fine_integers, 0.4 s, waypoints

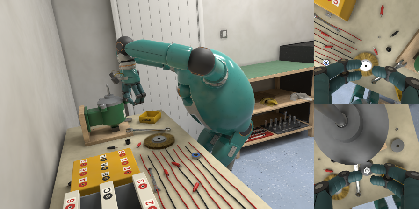R 482 8 984, 12 -1 -99, -34 -94 -4, 13, tips 0 -16 129, 12 15 131, -12 14 130. L 489 277 1019, 0 0 -100, 42 -91 0, 17, tips 0 18 130, 12 -17 131, -12 -16 131. Base. Camera 631 1170 1282, -25 -92 -29, -95 29 -12
48174,794,98405,-30746,5360,-1879,1313,0,-1589,12925,1151,1503,13060,-1152,1366,13000,48857,27681,101858,-30652,-6812,-52,1728,0,1814,13005,1152,-1650,13088,-1151,-1598,13068,0,0,0

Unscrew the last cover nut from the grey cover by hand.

48598,1117,98697,-24782,18122,-1514,1309,0,-1559,12923,1151,1478,13041,-1151,1371,13012,48859,27705,101827,-30651,-6813,-50,1697,0,1806,13006,1152,-1707,13081,-1151,-1624,13082,1,-1,0
